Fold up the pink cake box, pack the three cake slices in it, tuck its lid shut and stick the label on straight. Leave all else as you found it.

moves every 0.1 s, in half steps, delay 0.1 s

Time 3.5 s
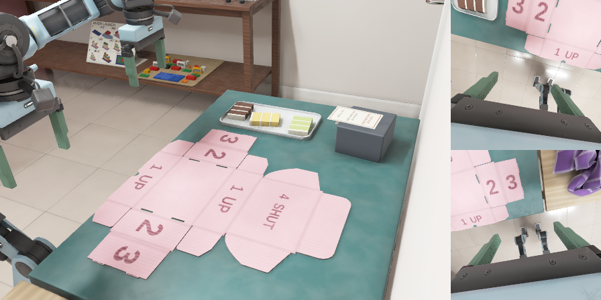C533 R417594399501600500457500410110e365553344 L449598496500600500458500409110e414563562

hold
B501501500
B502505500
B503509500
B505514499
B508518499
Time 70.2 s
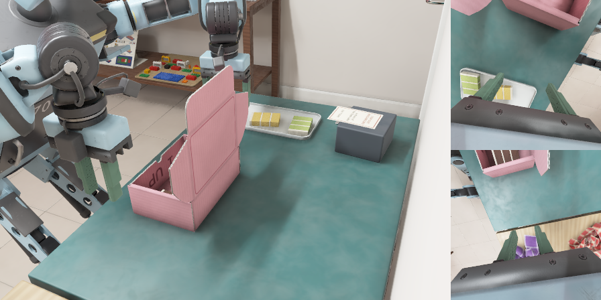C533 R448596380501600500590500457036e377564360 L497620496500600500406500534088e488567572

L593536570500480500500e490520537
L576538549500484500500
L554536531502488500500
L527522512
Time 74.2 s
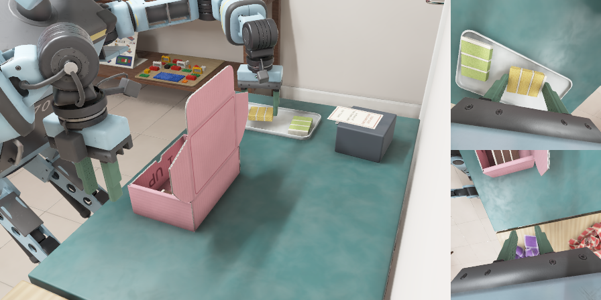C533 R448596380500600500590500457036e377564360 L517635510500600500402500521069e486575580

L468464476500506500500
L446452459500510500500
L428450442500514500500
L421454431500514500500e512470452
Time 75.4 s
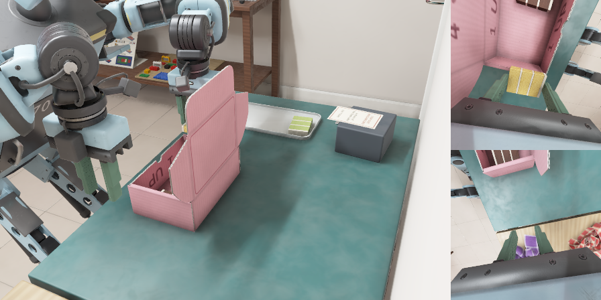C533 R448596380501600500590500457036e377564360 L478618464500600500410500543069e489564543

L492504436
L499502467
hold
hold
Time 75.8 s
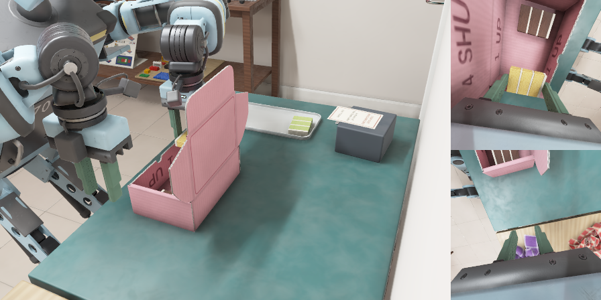C533 R448596380500600500590500457036e377565360 L476619453500600501410499543069e487564529

hold
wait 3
L502500502
hold
hold
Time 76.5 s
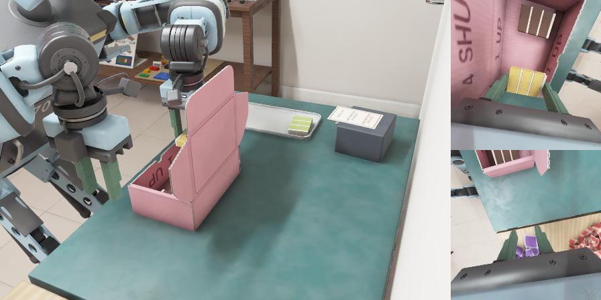C533 R448596380501600500590500457036e377565360 L476619453500600500410500544069e487564529

hold
L502526500
L504554499498498500500
L504582501
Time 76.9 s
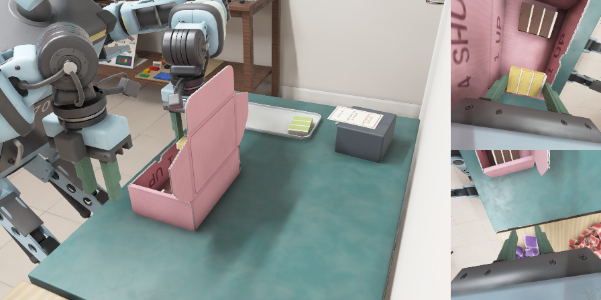C533 R448596380501600500590500457036e377564360 L476623453500600500410500543069e487565529

L504594501e504542499
L502576500e502530498
L500544498e501524494
L498522500e501516496
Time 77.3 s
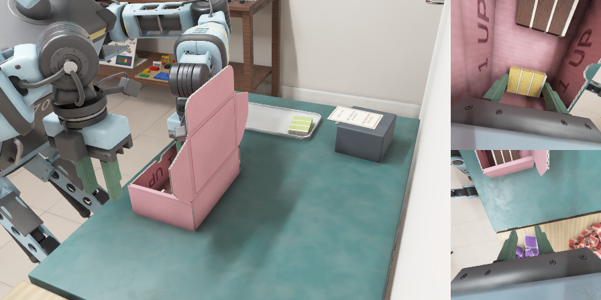C533 R448596380501600500590499457036e377564360 L477639453500600499410500543069e488574529

hold
hold
hold
L500500500500502500519
hold
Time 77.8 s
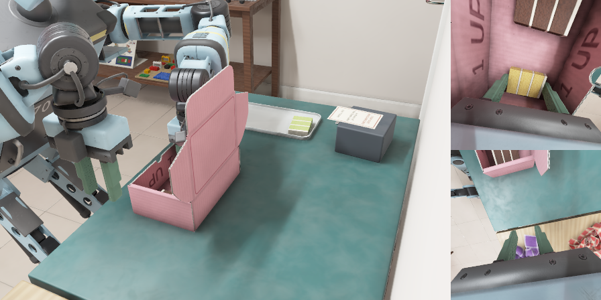C533 R448596380501600500590500457036e377565360 L477641453500600500410500543069e488576529

hold
hold
L502498500
L502494500
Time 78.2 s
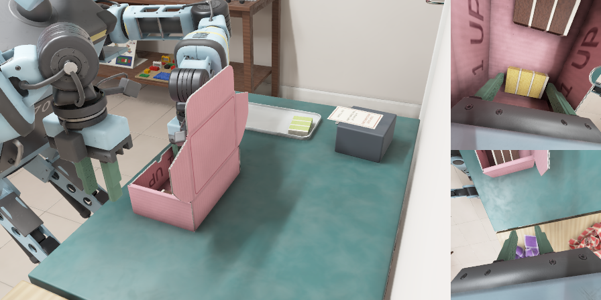C533 R448596380501600500590500457036e377565360 L477641453500600500410500543088e488576529

L500484500
L498452500
L498420502
L500408518e498448521
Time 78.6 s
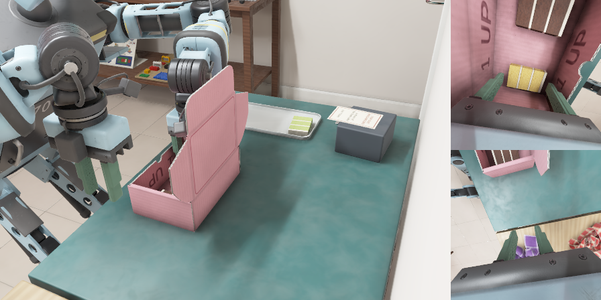C533 R448596380500600500590500457036e377565360 L477634453500600499410500543088e488573529

Re500500500 L503414540
L511444576
L523480605502496502500e513492604
L547490612500482500500e507494613
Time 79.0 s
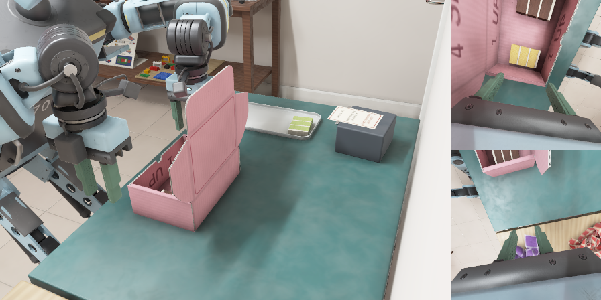C533 R448596380500600500590500457036e377565360 L479619465500600499410500543088e489565539

L566498606500466500500e500504611
L586504592500442502500e495508589
L601506576500422502500e492506567
L612508563500414500500e493504544
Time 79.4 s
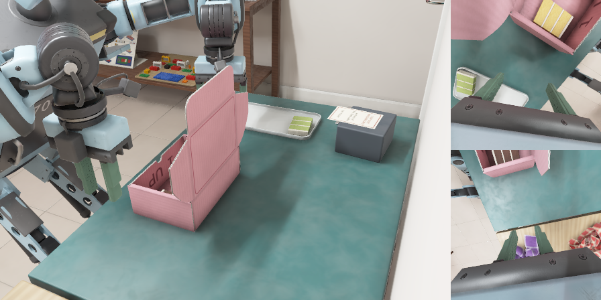C533 R448596380500600500590500457036e377565360 L492619485500600499402500518088e489565562

L618512552500412498500
L617516540500414498500
L618520531500412500500
L612524524500412498500
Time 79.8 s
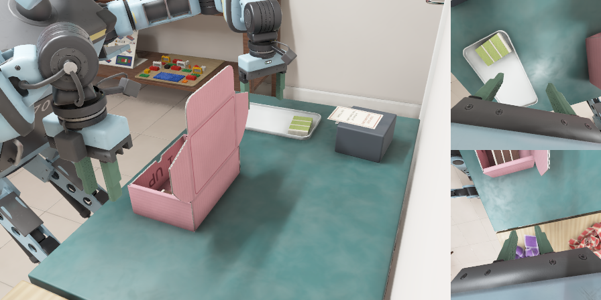C533 R448596380501600500590500457036e377565360 L518621497500600499412499453088e489568569

L604528518502414498500e507508457
L584530510502430498500
L560524503499448496500
L531516499500472498500
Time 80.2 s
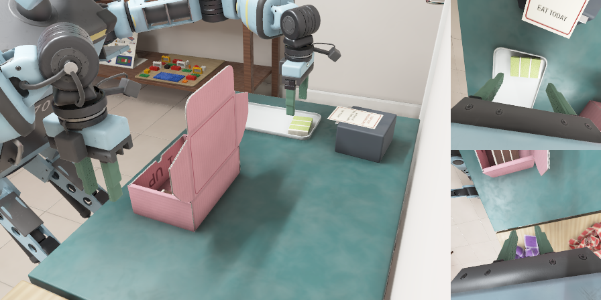C533 R448596380500600500590500457036e377565360 L541628501500600500460500409088e490570560

L510506498
L502500498
hold
L500504498
L499518494500498498500
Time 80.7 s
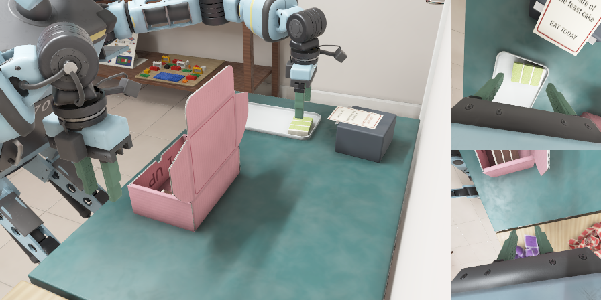C533 R448596380501600500590500457036e377565360 L544629501500600500467500406088e491572557

L496534491500494498500
L496544493500496500500
L499542496
L500534500
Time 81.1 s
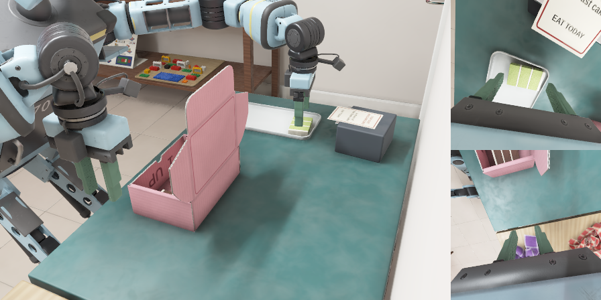C533 R448596380501600500590500457036e377565360 L543636500501600500469500405088e491575557

L500524502
L504514509
L505506515
L505504511
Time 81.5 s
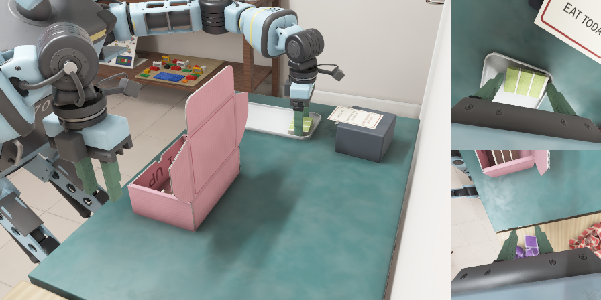C533 R448596380501600500590500457036e377565360 L544641501501600500469500405088e491578557

L501506506
L500506502
L500502500
hold
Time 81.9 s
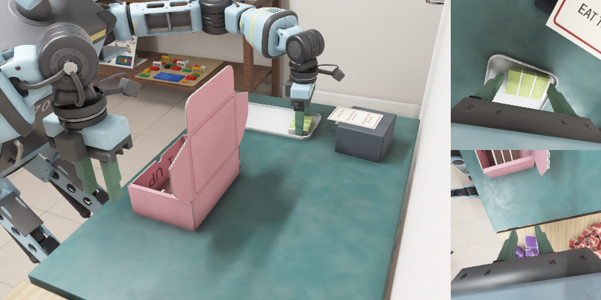C533 R448596380501600500590500457036e377565360 L544643502501600500469500405088e491578558

hold
hold
L500500500500500500481
hold
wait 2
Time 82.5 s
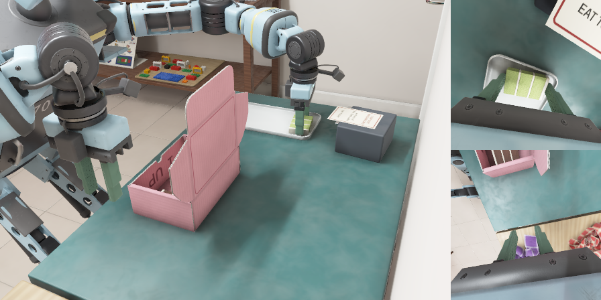C533 R448596380501600500590500457036e377565360 L544642502501600500469500405079e491578558

hold
hold
hold
L496488501500502500500
L486474503500506502497e497478513
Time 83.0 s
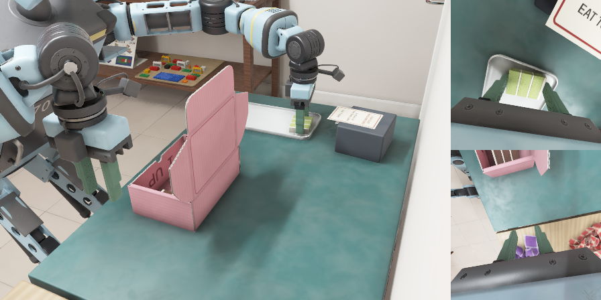C533 R448596380501600500590500457036e377565360 L544642502501600500469500405070e491578558

L461454509500522502496
L431440511500540502509
L408438510500558500500
L421454503500556502500
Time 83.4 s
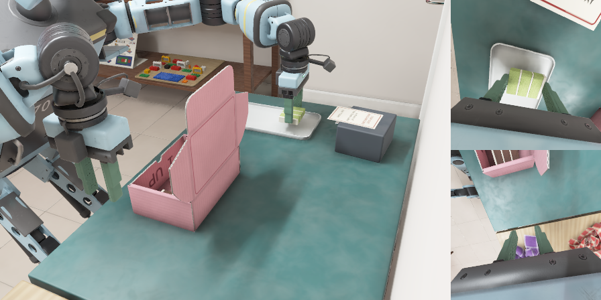C533 R448596380500600500590500457036e377565360 L536633504500600500454500411069e490573566

L461478500500530502500
hold
hold
hold
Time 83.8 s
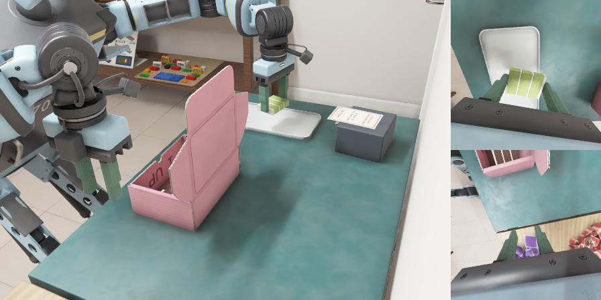C533 R448596380500600500590500457036e377565360 L526627504500600500433500426070e488570572

L478490493500518500500
L453480482500538500500
L426472471500558500500
L407472459502572502500e503486493
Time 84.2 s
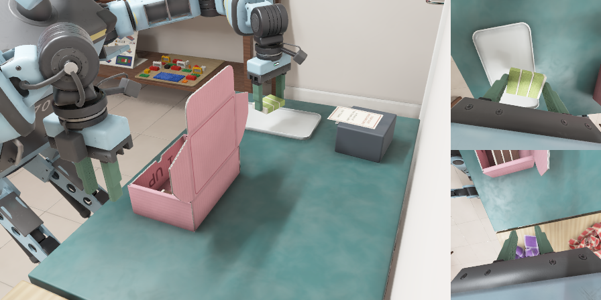C533 R448596380500600500590500457036e377565360 L521625503500600500423500436070e488570573

L399476449502576502500e503484477
L396482439500572502500e506484462
L401488432500568502500e508486445
L407490424500564500500e509490428
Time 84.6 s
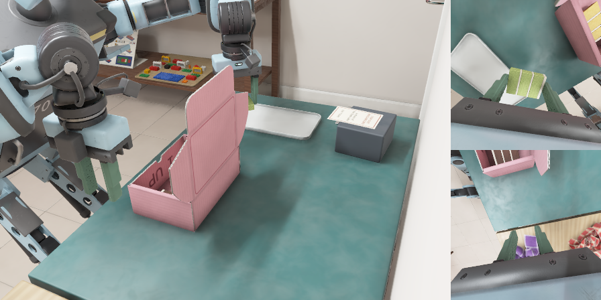C533 R448596380500600500590500457036e377565360 L499619492500600500401500486070e489567568

L415494414500562500500e507492412
L424498406500556502500e502494397
L436498395500540502500e495490393
L447502391500524500500
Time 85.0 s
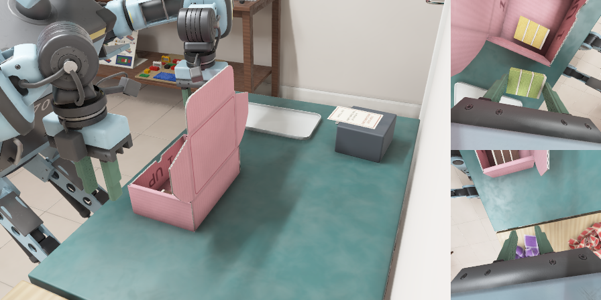C533 R448596380501600500590499457036e377564360 L480618473500600500406500533070e490564550

L462500385
L475504389500502500500
L488504406e470504410
L495504431e474498438
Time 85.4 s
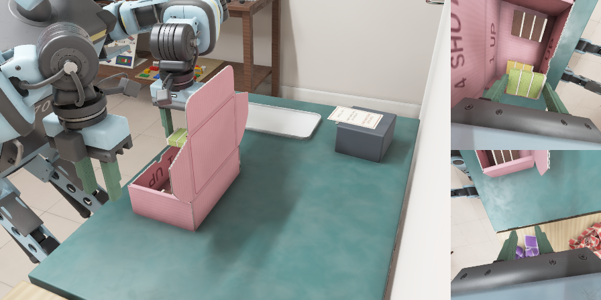C533 R448596380500600500590500457036e377565360 L471618449500600501410499543070e485565524

L500502465
hold
hold
L500500502498500498500
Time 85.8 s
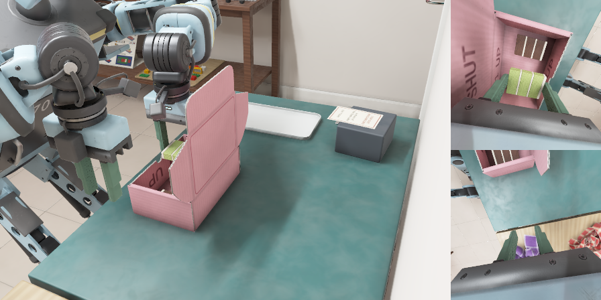C533 R448596380501600500590500457036e377564360 L470619440499600501410499543070e482564515

L500500500
hold
L502504500
L502526498
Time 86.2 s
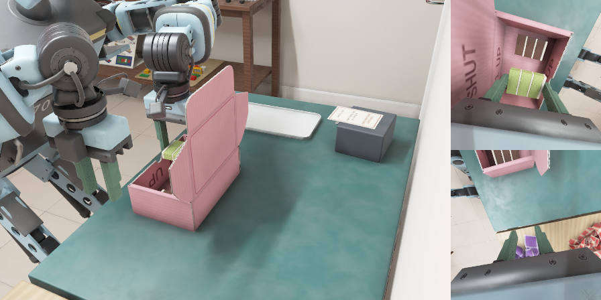C533 R448596380501600500590500457036e377564360 L470619440500600500410500543070e482564516

L501552494
L499580496
L502596500502500500500
L502578500e501538494
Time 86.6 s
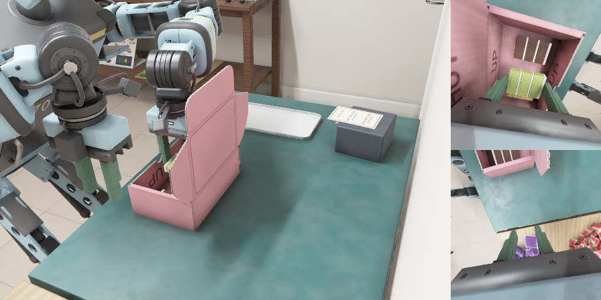C533 R448596380501600500590500457036e377564360 L470629439500600500410500543070e482571515

L500546500e500514498
L500518500e500506500
hold
hold
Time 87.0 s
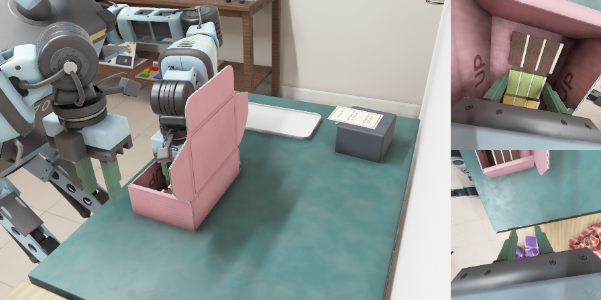C533 R448596380501600500590500457036e377564360 L470641439500600501410500543070e482576514

hold
R502500502 L500500500500500500515
R507498505
R512498508 L500498500
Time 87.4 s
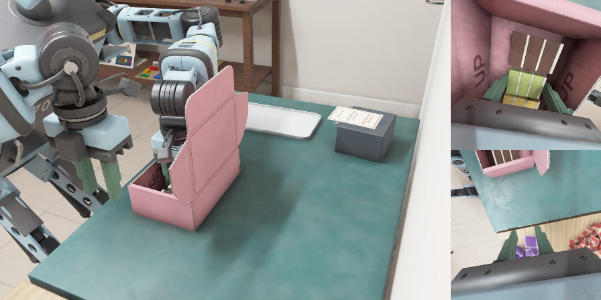C533 R448596380501600500590500457036e378564360 L470641439500600501410500543078e482576514

R514496509502500500500 L500490500
R519496512 L500464500
R524494517502500500500 L498436502
R527494521502500498500 L499412506498500500500
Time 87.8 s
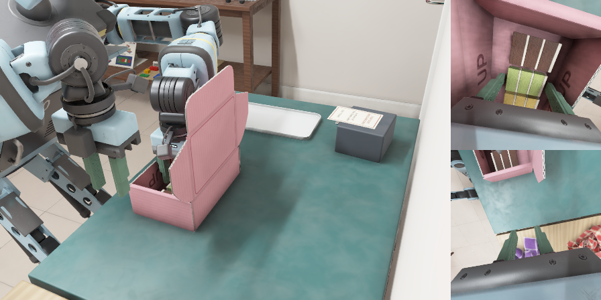C533 R452595382501600501590500457036e381564362 L470638439500600501410500543085e482575514

R529494522503500497500 L501400516495500503500e506448527
R531492520 L508406543485500507500e524456571
R533492521502500500500 L516422570478500511500e535480611
R534492523502500500500 L530436590474500514500e534496636
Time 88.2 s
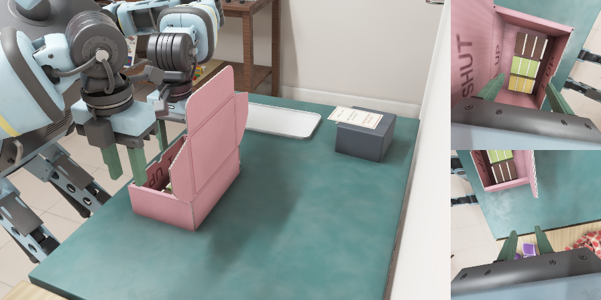C533 R458594386502600503590500457036e387563364 L471617443498600495410500543085e485565523

R534492523503500497500 L539444594473500516500e526510644
R531492522 L551450593472500514500e513518643
R531492520504500499500 L561454589472502514500e501522633
R529494518 L573456580469502517500e491530619
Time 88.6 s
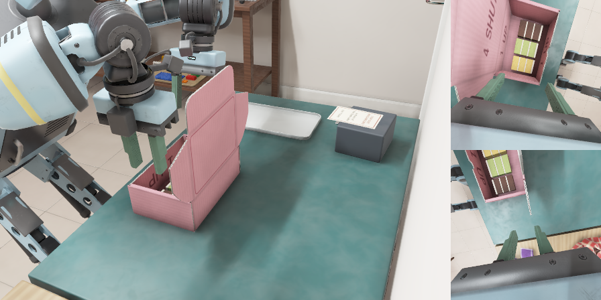C533 R465592391503600505590500457036e394562368 L480604464488596474410500543085e490566553

R526494517 L582462566465500518500e487532597
R521494514502500498500 L588478530461500519500
R517496513 L587494493459500519500
R511500506 L564510465469500515500
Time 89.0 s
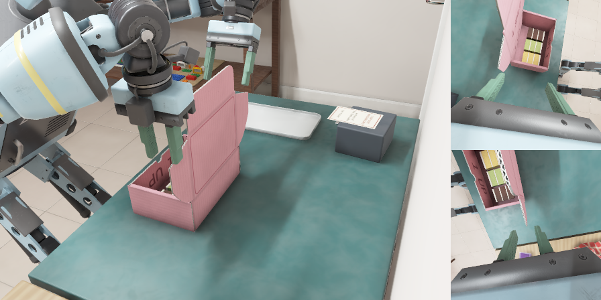C533 R471590395503600507590500457036e399561372 L497596477476583450410500543085e488573574

R507500505 L538514457477500509500
R502498502 L516510470489500505500
hold
R500500500
